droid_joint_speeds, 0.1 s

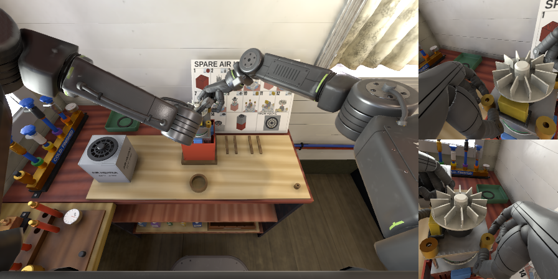R joints 85 22 -96 63 130 -55 -23, 575 3 1005, -40 25 -88, 53 85 0, 12, tips 14 22 90, 14 57 92, 5 36 62, -8 34 55, -18 33 49. L joints 112 20 -128 121 52 -78 170, 510 69 1005, 36 -30 -88, -64 -77 0, 12, tips 15 -22 91, 15 -57 92, 6 -37 62, -8 -34 55, -18 -32 50. Torso joints 769. Base. Head 0 53. Camera 130 0 1431, 60 0 -80, 0 -100 0

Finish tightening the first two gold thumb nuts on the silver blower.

[0.00, 0.00, 0.00, -0.01, 0.00, 0.00, -0.01, 0.85, 0.000, 0.010, 0.002, 0.000, -0.009, 0.001, 0.000, 0.000, 0.000, 0.000, 0.000, 0.000, 0.000, 0.000, 0.000, 0.00, 0.00, 0.00, -0.01, 0.00, 0.00, 0.00, 0.86, -0.002, -0.016, -0.002, 0.004, 0.018, 0.005, 0.000, 0.000, 0.000, 0.000, 0.000, 0.000, 0.000, 0.000, 0.000, 0.000, 0.000, 0.000, 0.00, 0.00, 0.00]
